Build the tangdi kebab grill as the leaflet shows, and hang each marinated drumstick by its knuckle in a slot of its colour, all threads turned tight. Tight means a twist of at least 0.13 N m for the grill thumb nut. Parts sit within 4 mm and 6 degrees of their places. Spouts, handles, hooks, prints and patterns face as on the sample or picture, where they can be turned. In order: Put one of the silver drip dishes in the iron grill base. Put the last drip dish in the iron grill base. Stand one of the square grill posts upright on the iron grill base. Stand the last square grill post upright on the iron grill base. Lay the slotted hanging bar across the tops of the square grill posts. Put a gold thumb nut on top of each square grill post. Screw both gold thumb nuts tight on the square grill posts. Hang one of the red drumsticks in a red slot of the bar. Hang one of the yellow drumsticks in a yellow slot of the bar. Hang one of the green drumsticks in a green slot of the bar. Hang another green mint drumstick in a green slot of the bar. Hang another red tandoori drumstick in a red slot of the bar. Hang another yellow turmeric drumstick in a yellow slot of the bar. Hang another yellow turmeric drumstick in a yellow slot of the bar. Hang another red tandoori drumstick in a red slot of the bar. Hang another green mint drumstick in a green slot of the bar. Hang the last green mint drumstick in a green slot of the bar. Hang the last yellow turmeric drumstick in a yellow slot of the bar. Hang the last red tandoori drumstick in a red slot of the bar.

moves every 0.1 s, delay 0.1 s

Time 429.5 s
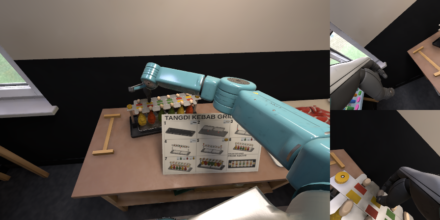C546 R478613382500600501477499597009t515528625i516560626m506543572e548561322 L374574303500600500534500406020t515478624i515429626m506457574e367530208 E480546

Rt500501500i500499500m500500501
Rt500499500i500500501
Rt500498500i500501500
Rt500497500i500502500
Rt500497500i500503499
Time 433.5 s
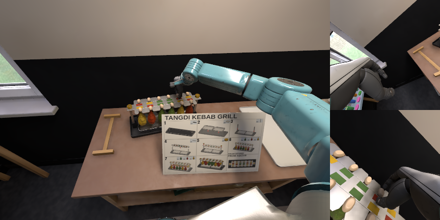C546 R517613390500600500477500597015t515526624i515568625m506544574e579559319 L374574303500600500534500406020t515478624i515429626m506457574e367530208 E480546

Rt500504500i500496500
Rt500504500i500496500
Rt500504500i500496500
Rt500504500i500498500
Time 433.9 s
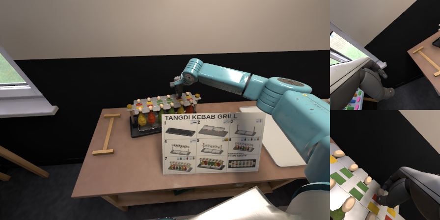C546 R517613390500600500477500597009t515529624i516564625m506544574e579559319 L374574303500600500534500406020t515478624i515429626m506457574e367530208 E480546

Rt500502499i500498499m500500499
Rm500500498
Rt500503499i500496499m500500497
R500500502
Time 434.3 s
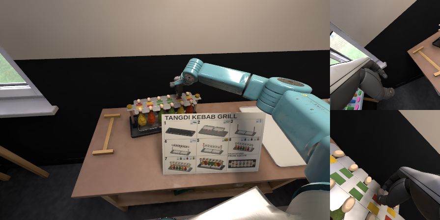C546 R517613390500600500477500597008t515530624i515563625m506544572e579559319 L374574303500600500534500406020t515478624i515429626m506457574e367530208 E480546

R500500503
R500500503
hold
hold
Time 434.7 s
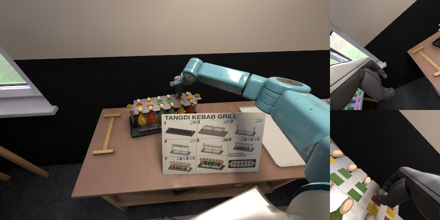C546 R517613391500600500477500597008t515530625i515563625m506544571e579559319 L374574303500600500534500406020t515478624i515429626m506457574e367530208 E480546

hold
Rt500502500i500499500
Rt500499500i500499500
Ri500501500
Rt500498500i500502500
Rt500498500i500503500
Rt500497500i500503500
Rt500493500i500507500m500500501
Rt500493500m500500502
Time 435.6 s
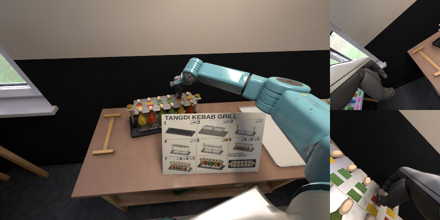C546 R517613391500600500477500597013t515527625i515566625m506544571e579559319 L374574303500600500534500406020t515478624i515429626m506457574e367530208 E480546

Rt500494500
Rt500498500m500500502
hold
Rt500501500
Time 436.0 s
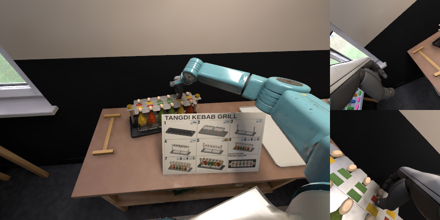C546 R517613391500600500477500597021t515521624i515571626m506544574e579559319 L374574303500600500534500406020t515478624i515429626m506457574e367530208 E480546

R500494500
R500483500
R497473498500496500500
R491468494500490500500
R487468490500485500500
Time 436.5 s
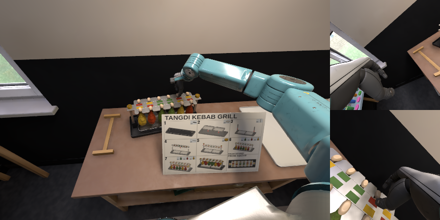C546 R516605390500600500473500596021t515522624i515571626m506544574e580556320 L374574303500600500534500406020t515478624i515429626m506457574e367530208 E480546

R484469488500483500500
R484471488500482500500e501485502
R484471489500482500500
R484471488499482500500
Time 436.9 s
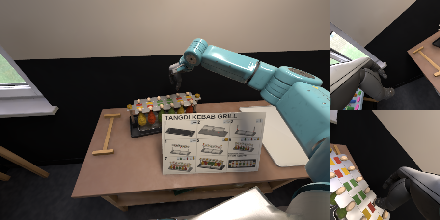C546 R510593385500600501450499587021t515522624i515571626m506544574e580550321 L374574303500600500534500406020t515478624i515429626m506457574e367529208 E480546

R484472488499482500500
R484472489500482500500
R484473489500482500500
R487476490500485500500
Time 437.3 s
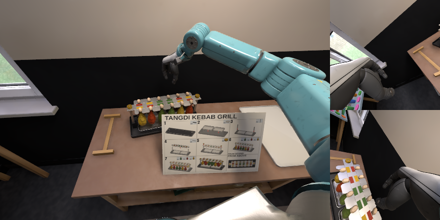C546 R503581380500600501430500571021t515522624i515571626m506544574e577546322 L374574303500600500534500406020t515478624i515429626m506457574e367530208 E480546

R490481492499488500500
R493489495499493500500
R497495499500497500500
hold
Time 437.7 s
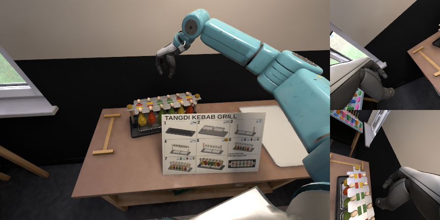C546 R499574378500600500420500560021t515522624i515571626m506544574e575544323 L374574303500600500534500406020t515478624i515429626m506457574e367530208 E480546

hold
hold
hold
hold
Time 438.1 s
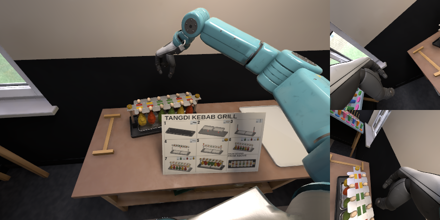C546 R499574378500600500420500560021t515522624i515571626m506544574e575544323 L374574303500600500534500406020t515478624i515429626m506457574e367530208 E480546

hold
hold
hold
hold
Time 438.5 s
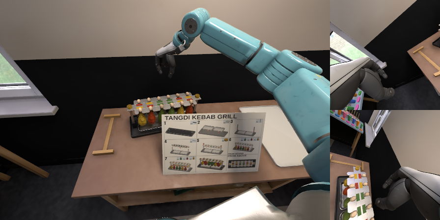C546 R499574378500600500420500560021t515522624i515571626m506544574e575544323 L374574303500600500534500406020t515478624i515429626m506457574e367530208 E480546

done
